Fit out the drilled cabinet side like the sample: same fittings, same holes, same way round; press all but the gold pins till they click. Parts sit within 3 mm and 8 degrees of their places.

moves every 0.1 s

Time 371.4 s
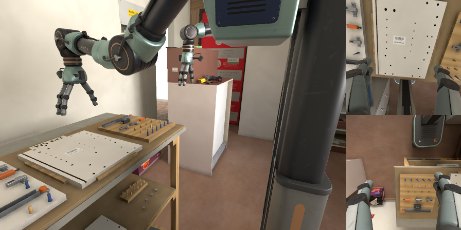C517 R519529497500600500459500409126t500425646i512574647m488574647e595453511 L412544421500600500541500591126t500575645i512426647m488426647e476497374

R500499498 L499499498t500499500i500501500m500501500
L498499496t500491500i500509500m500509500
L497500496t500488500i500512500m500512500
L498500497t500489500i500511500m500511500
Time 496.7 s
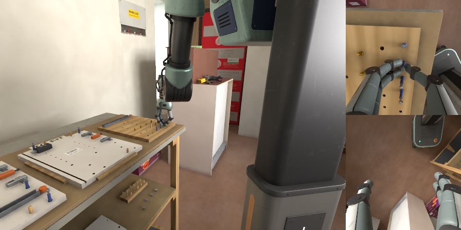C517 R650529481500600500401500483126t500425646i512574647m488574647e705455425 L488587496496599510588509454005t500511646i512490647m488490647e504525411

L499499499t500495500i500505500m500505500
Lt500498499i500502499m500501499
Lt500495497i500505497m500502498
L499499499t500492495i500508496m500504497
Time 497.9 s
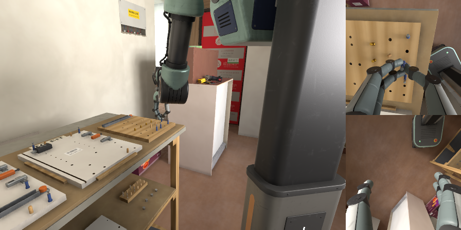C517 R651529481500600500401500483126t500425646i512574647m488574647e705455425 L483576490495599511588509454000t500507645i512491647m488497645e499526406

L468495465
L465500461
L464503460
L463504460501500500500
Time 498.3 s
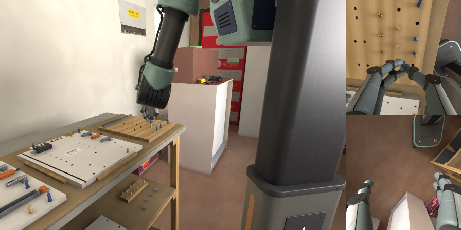C517 R650529481500600500401500483126t500425646i512574647m488574647e705455425 L469575476494599511588510454000t500507645i512491647m488497645e483525391

L463504461
L463504460
L463504459500500501500
L465503460
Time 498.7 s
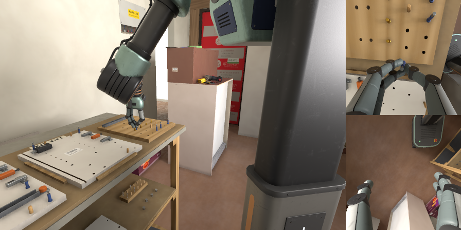C517 R650529481500600500401500483126t500425646i512574647m488574647e705455425 L453577459494599511588511454000t500507645i512491647m488497645e463514374

L465503462t500493497i500510496
L466503463
L471504468501500500500
L477504474
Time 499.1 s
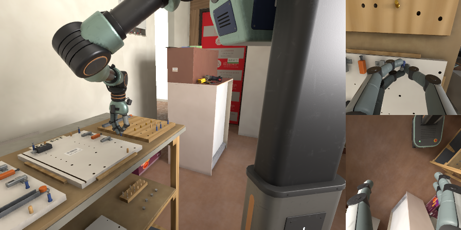C517 R650529481500600500401500483126t500425646i512574647m488574647e705455425 L439579445493599512588511454000t500507645i512492647m488497645e447494363

L485504483
L491504490
L496503494
hold
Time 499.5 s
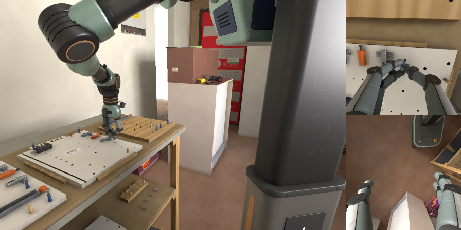C517 R650529481500600500401500483126t500425646i512574647m488574647e705455425 L434581440494599512588511454000t500507645i512492647m488497645e444488361

hold
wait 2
L501499500
L502498500
L502498500
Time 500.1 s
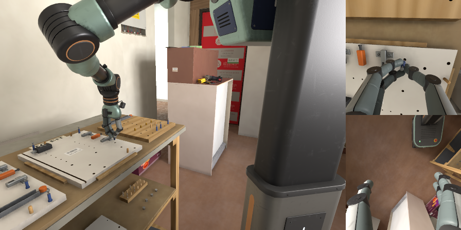C517 R650529481500600500401500483126t500425646i512574647m488574647e705455425 L435581440493599512588512454000t500507645i512492647m488497645e444488361

hold
hold
L500501499
L499503499500500498500
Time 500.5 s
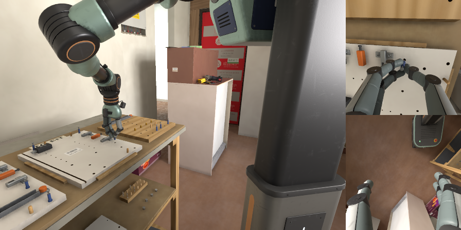C517 R650529481500600500401500483126t500425646i512574647m488574647e705455425 L435581440493599512588512454000t500507645i512492647m488497645e444488361

L499504499
L500505499
L500505499
L500505499
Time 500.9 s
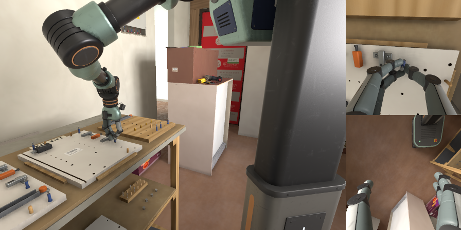C517 R650529481500600500401500483126t500425646i512574647m488574647e705455425 L435583440495599512588510454000t500507645i512492647m488497645e445491361

L500504499
L501504499
L501505499
L500505499
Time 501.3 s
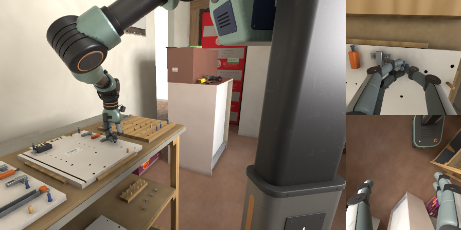C517 R650529481500600500401500483126t500425646i512574647m488574647e705455425 L435586440495599512588510454000t500507645i512492647m488497645e447494361

L500503499
L500501499501500499500
hold
L500499499500500500500
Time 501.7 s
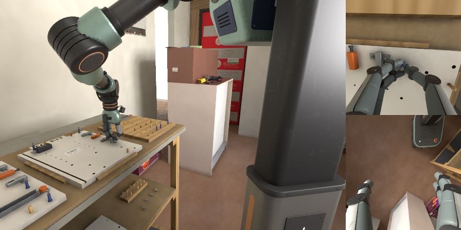C517 R650529481500600500401500483126t500425646i512574647m488574647e705455425 L435586440496599513588509454000t500507645i512492647m488497645e448495361

hold
Lt500494498i500511495m500502499
Lt500497499i500505498m500501500
Lt500499500i500500501m500500501
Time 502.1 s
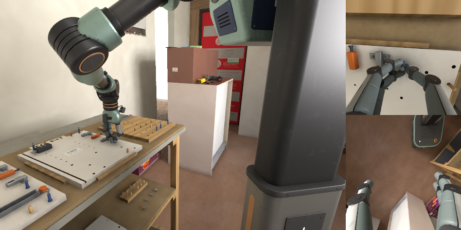C517 R650529481500600500401500483126t500425646i512574647m488574647e705455425 L435586440496599512588510454000t500508646i512492647m488497645e448495361

Lt500501500i500498500m500498500
Lt500503500i500497500m500497500
Lt500504499i500497499m500496499
Lt500508499i500493499m500491500
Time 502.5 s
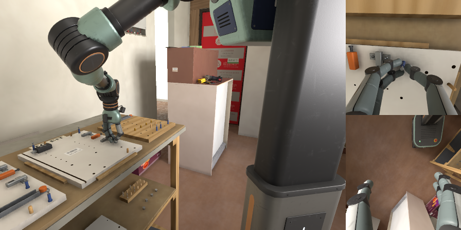C517 R650529481500600500401500483126t500425646i512574647m488574647e705455425 L435586440496599512588510454003t500511645i512488647m488494645e448495361

Lt500506500i500495499m500491501
Lm500492502
Li500499500
Lt500501500m500497501
hold
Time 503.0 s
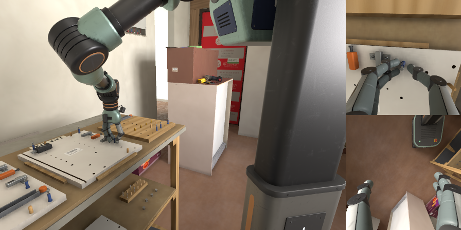C517 R650529481500600500401500483126t500425646i512574647m488574647e705455425 L435586440496599512588510454015t500517645i512484647m488485646e448495361

hold
L500489500498500499500
L499472501494500498500
L494469505492500497500
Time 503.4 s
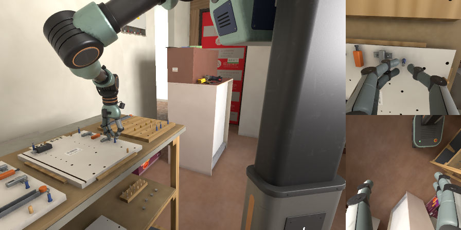C517 R650529481500600500401500483126t500425646i512574647m488574647e705455425 L434579441497600507588506454016t500517645i512484647m488485647e445491363

L490483510492500497500
L491498510494500497500
L496505505
L498509498499500500500
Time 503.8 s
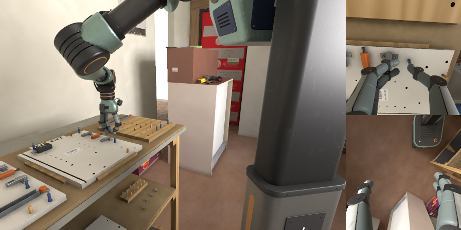C517 R650529481500600500401500483126t500425646i512574647m488574647e705455425 L431579444501600500588499453015t500517645i512484647m488484647e446496369

L499511495
L499512495t500501501
hold
Lt500504503
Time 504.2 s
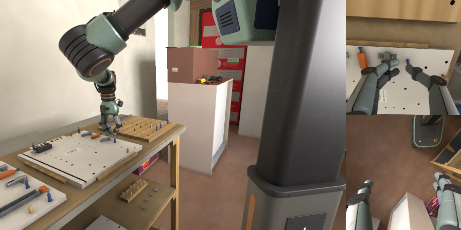C517 R652529480500600500401500483126t500425646i512574647m488574647e705455425 L432580443501600500588499453012t500513643i512484647m488484647e448498370

Lt500506504
Lt500507504
L497505497t500513504i500495500m500495500
L498497498t500515504
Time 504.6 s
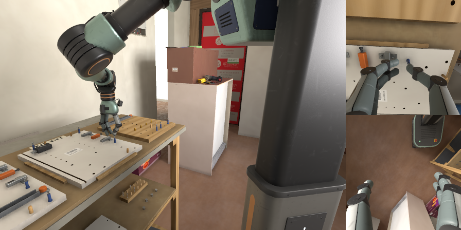C517 R651529480500600500401500483126t500425646i512574647m488574647e705455425 L432579443501600500588499453014t500515644i512483647m488484647e447497370

L504492503t500515504m500495500
L514490514501500501500t500505501
L526492524502500501500t500497499m500499500
L535495533502500502500t500495498
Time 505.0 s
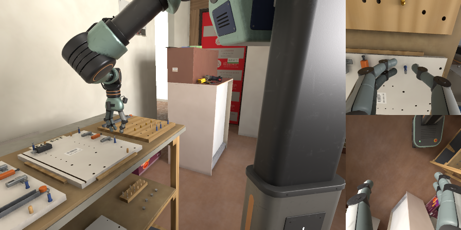C517 R650529481500600500401500483126t500425646i512574647m488574647e705455425 L438577450500600501589501454029t500526647i512479647m488479647e449501371

L540498539502500502500t500496499
L539499541502500501500
L538500540502500501500
L538500538502500501500
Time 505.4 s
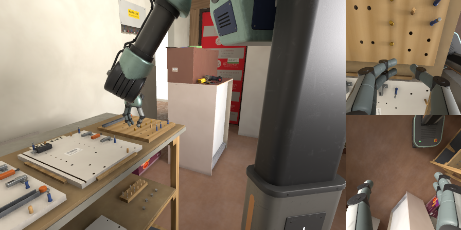C517 R650529481500600500401500483126t500425646i512574647m488574647e705455425 L455577467498600504589503454027t500523646i512479647m488479647e467517384

L538499538502500501500
L539499539503500501500
L539499538
L539500539502500501500
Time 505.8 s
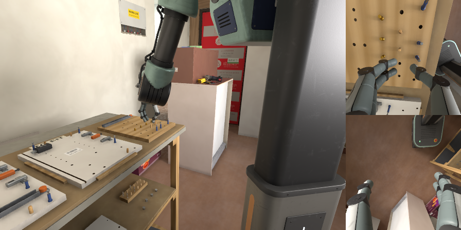C517 R650529481500600500401500483126t500425646i512574647m488574647e705455425 L472576484497600507589506454027t500523646i512479647m488479647e485525399

L538499539503500501500
L537500538503500501500
L534500534502500501500
L529500529
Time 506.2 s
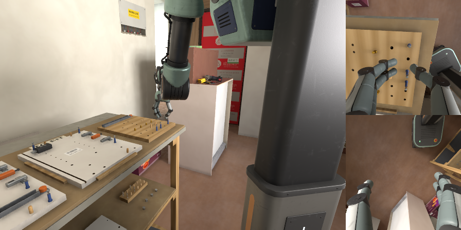C517 R650529481500600500401500483126t500425646i512574647m488574647e705455425 L487577499496599509588508454027t500523646i512479647m488479647e501524414

L522500522501500501500
L514502514
L506502506
L501501502
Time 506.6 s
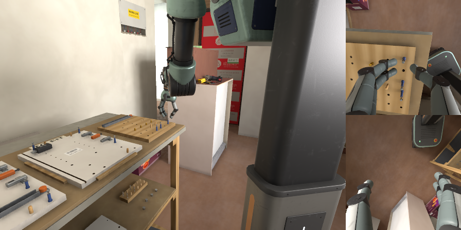C517 R651529481500600500401500483126t500425646i512574647m488574647e705455425 L493577505495599510588509454027t500523646i512479647m488479647e507522420

hold
hold
hold
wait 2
L498500498
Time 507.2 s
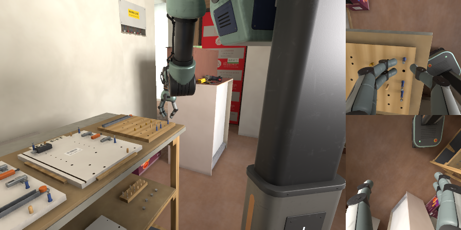C517 R650529481500600500401500483126t500425646i512574647m488574647e705455425 L493578505495599510588509454027t500523646i512479647m488479647e507522420

hold
hold
hold
L499508498t500494500i500505500m500505500
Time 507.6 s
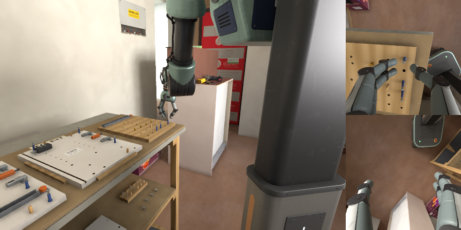C517 R650529481500600500401500483126t500425646i512574647m488574647e705455425 L492578505495599510588509454026t500523646i512479647m488479647e507522420

L499517498
L500521498t500494500i500505500m500505500
L500517499t500494500i500505500m500505500
L499510499t500494500i500505500m500505500
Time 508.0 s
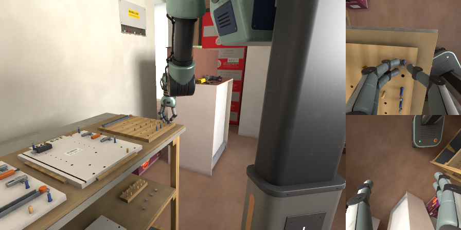C517 R650529481500600500401500483126t500425646i512574647m488574647e705455425 L492586504495599510588509454012t500515646i512485647m488485647e507522420

L499504499t500494500i500505500m500505500
L499501499t500494500i500505500m500505500
Lt500494500i500505500m500505500
Lt500495500i500505500m500505500
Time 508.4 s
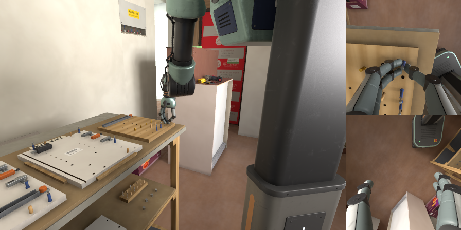C517 R650529481500600500401500483126t500425646i512574647m488574647e705455425 L492587504495599510588509454001t500508646i512490647m488491647e507522420

Lt500499500i500501500m500505500
Lt500496498i500503498m500501499
Lt500493496i500506497m500502498
L500499499t500490495i500508496m500504497
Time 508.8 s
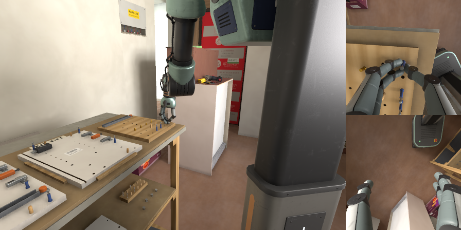C517 R650529481500600500401500483126t500425646i512574647m488574647e705455425 L492587504495599510588509454000t500506645i512490647m488494645e507522420

L500496499i500508497
L500491499t500493497
L499487499t500495497m500501499
L498484497t500497499i500506498m500499501
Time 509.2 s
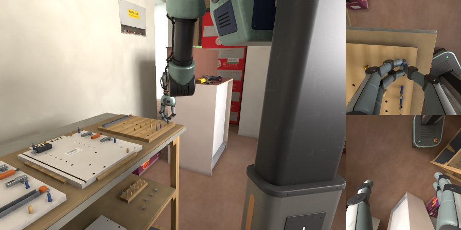C517 R650529481500600500401500483126t500425646i512574647m488574647e705455425 L492584504495599510588509454000t500505645i512490647m488496645e507522420

L494482487t500498499i500505498
L490482475
L485482462
L481483454t500496499i500506498
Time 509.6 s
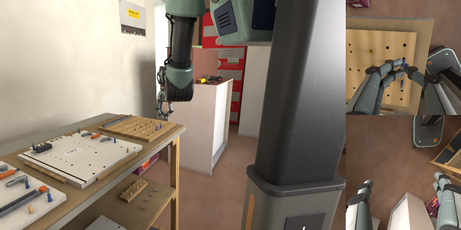C517 R650529481500600500401500483126t500425646i512574647m488574647e705455425 L489577496495599510588509454000t500506645i512490647m488494646e505525411

L479488449501500500500t500495498m500501499
L478494447t500494498i500507498m500502499
L478501447t500494497i500508497
L478504448t500493497m500503499
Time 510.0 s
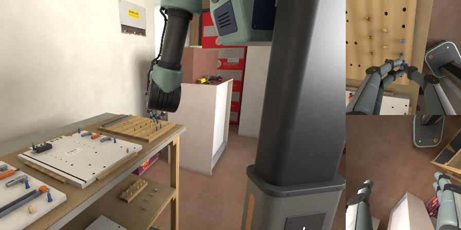C517 R650529481500600500401500483126t500425646i512574647m488574647e705455425 L479574472495599511588510454000t500506645i512490647m488495645e493528390

L478505449500500501500t500496498i500507497m500501500
L478506447t500498499i500505498m500499500
L479506448
L479506448500500500500
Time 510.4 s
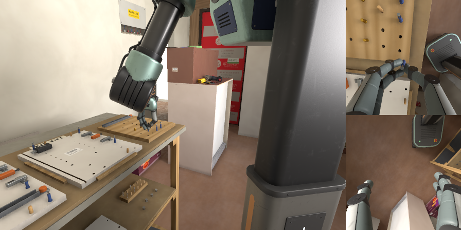C517 R650529481500600500401500483126t500425646i512574647m488574647e705455425 L469576451493599512588511454000t500506646i512490647m488495645e476520367

L479505448
L480505450
L483505458
L486505465
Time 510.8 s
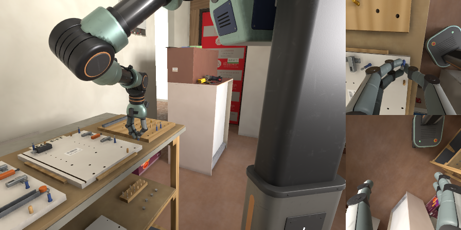C517 R650529480500600500401500483126t500425646i512574647m488574647e705455425 L461579432493599512588511454000t500506646i512490647m488494645e454497352

L490504476
L494504485
L498503493
hold
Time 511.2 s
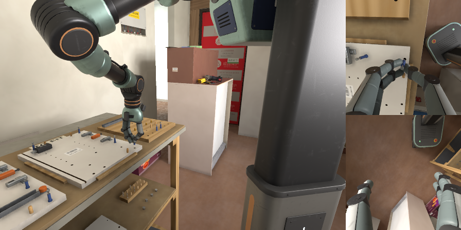C517 R650529481500600500401500483126t500425646i512574647m488574647e705455425 L459581427494599512588511454000t500506646i512490647m488494645e447486351

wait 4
L500499500
hold
hold
hold
L500501499
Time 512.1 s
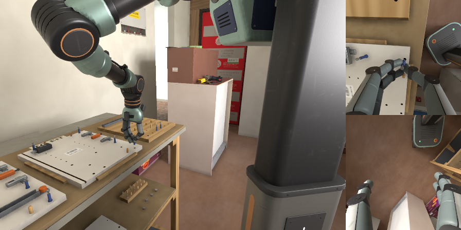C517 R650529481500600500401500483126t500425646i512574647m488574647e705455425 L459580427493599512588511454000t500506646i512490647m488494645e448487351

L500503499500500498500
L500504498500500497500
L499505498
L500505499
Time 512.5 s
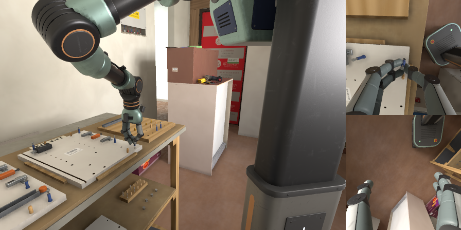C517 R650529481500600500401500483126t500425646i512574647m488574647e705455425 L459582427496599511588509454000t500506646i512490647m488494645e448487351

L501505500
L500505499
L500505498
L500505499
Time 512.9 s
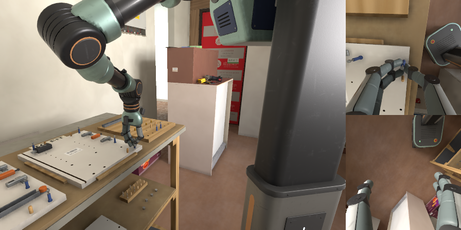C517 R650529481500600500401500483126t500425646i512574647m488574647e705455425 L459585427496599511588509454000t500506646i512490647m488494645e451491350

L500505500
L500504499
hold
L500500499
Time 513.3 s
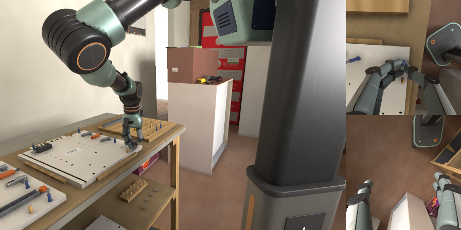C517 R650529481500600500401500483126t500425646i512574647m488574647e705455425 L459586427496599512588509454000t500506646i512490647m488494645e453493349

hold
hold
Lt500499500i500503499
Lt500500501i500501500
L500499499t500501500i500498500m500498500
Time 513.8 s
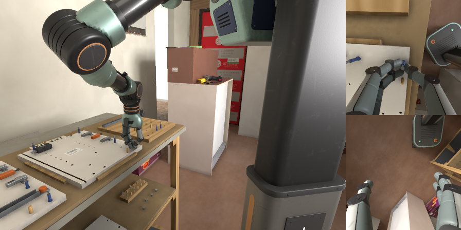C517 R650529481500600500401500483126t500425646i512574647m488574647e705455425 L459586427496599512588509454000t500507646i512490647m488494645e453493349

Lt500503499i500497500m500497500
Lt500504499i500496499m500495500
Lt500509500i500493500m500492501
Lt500508500i500496500
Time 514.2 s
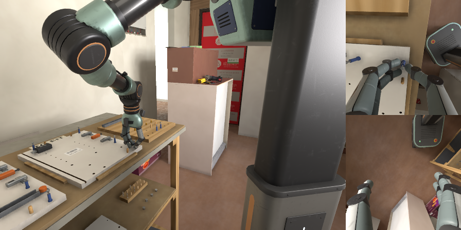C517 R650529481500600500401500483126t500425646i512574647m488574647e705455425 L459586427496599511588509454010t500514646i512484647m488488646e453493349

Li500498500m500495501
Lt500502500
Lm500498501
L500499499
hold
L500489500498500499500
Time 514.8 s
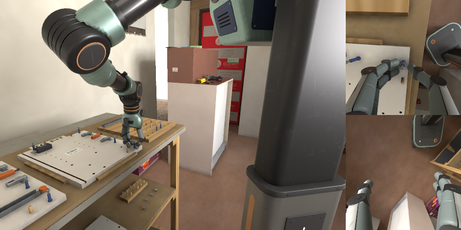C517 R650529481500600500401500483126t500425646i512574647m488574647e705455425 L459586427496599511588509454016t500517646i512484647m488484647e453493349

L499473502494500498500
L495470505492500498500
L490484511493500498500
L491498511495500498500
